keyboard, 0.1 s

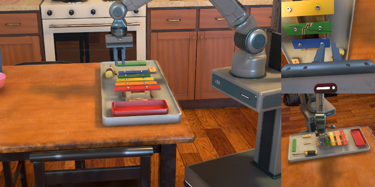R -92 518 1711, 0 100 0, -99 0 -14, 18. Camera 630, 0 36 93, 100 1 0

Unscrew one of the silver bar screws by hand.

> d3 s5 e12
